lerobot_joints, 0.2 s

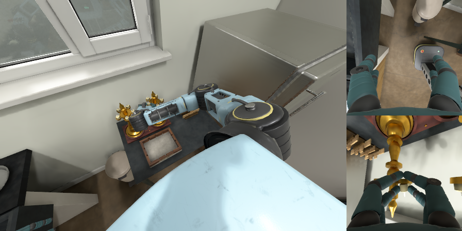R joints 51 38 -84 104 4 -99 19, 528 -240 224, 61 -55 -58, 67 74 -1, 0, tips 19 -9 128, 19 6 127, -19 14 130, -19 -16 131. L joints -26 65 12 121 63 -89 113, 338 394 210, 0 0 -100, 0 -100 0, 112, tips 19 66 131, 19 -66 131, -19 -66 131, -19 66 131. Torso joints 835. Base. Head -43 55. Camera 106 -48 765, 42 -39 -82, -68 -73 0
{"right_j1.pos": 51.2, "right_j2.pos": 38.1, "right_j3.pos": -83.6, "right_j4.pos": 103.5, "right_j5.pos": 4.5, "right_j6.pos": -99.2, "right_j7.pos": 18.8, "right_grip.pos": 0, "right_thumb_x.pos": 18.6, "right_thumb_y.pos": -8.7, "right_thumb_z.pos": 128.2, "right_index_x.pos": 18.6, "right_index_y.pos": 5.6, "right_index_z.pos": 127.0, "right_middle_x.pos": -18.6, "right_middle_y.pos": 14.3, "right_middle_z.pos": 130.4, "right_ring_x.pos": -18.6, "right_ring_y.pos": -16.0, "right_ring_z.pos": 130.6, "left_j1.pos": -25.8, "left_j2.pos": 64.8, "left_j3.pos": 12.1, "left_j4.pos": 120.6, "left_j5.pos": 62.7, "left_j6.pos": -88.6, "left_j7.pos": 112.6, "left_grip.pos": 100, "left_thumb_x.pos": 18.6, "left_thumb_y.pos": 66.1, "left_thumb_z.pos": 131.0, "left_index_x.pos": 18.6, "left_index_y.pos": -66.2, "left_index_z.pos": 131.0, "left_middle_x.pos": -18.6, "left_middle_y.pos": -66.2, "left_middle_z.pos": 131.0, "left_ring_x.pos": -18.6, "left_ring_y.pos": 66.2, "left_ring_z.pos": 131.0, "t1.pos": 835.2, "forward.pos": 0.0, "left.pos": 0.0, "turn_left.pos": 0.0, "pan.pos": -42.9, "tilt.pos": 54.8}

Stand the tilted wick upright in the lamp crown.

{"right_j1.pos": 50.8, "right_j2.pos": 37.9, "right_j3.pos": -83.8, "right_j4.pos": 103.0, "right_j5.pos": 4.1, "right_j6.pos": -98.7, "right_j7.pos": 19.2, "right_grip.pos": 1, "right_thumb_x.pos": 18.6, "right_thumb_y.pos": -11.7, "right_thumb_z.pos": 129.2, "right_index_x.pos": 18.6, "right_index_y.pos": 8.6, "right_index_z.pos": 128.0, "right_middle_x.pos": -18.6, "right_middle_y.pos": 7.3, "right_middle_z.pos": 127.4, "right_ring_x.pos": -18.6, "right_ring_y.pos": -9.0, "right_ring_z.pos": 127.6, "left_j1.pos": -25.8, "left_j2.pos": 64.8, "left_j3.pos": 12.2, "left_j4.pos": 120.6, "left_j5.pos": 62.7, "left_j6.pos": -88.6, "left_j7.pos": 112.6, "left_grip.pos": 100, "left_thumb_x.pos": 18.6, "left_thumb_y.pos": 66.1, "left_thumb_z.pos": 131.0, "left_index_x.pos": 18.6, "left_index_y.pos": -66.2, "left_index_z.pos": 131.0, "left_middle_x.pos": -18.6, "left_middle_y.pos": -66.2, "left_middle_z.pos": 131.0, "left_ring_x.pos": -18.6, "left_ring_y.pos": 66.2, "left_ring_z.pos": 131.0, "t1.pos": 835.2, "forward.pos": 0.0, "left.pos": -0.1, "turn_left.pos": 0.0, "pan.pos": -42.9, "tilt.pos": 54.8}
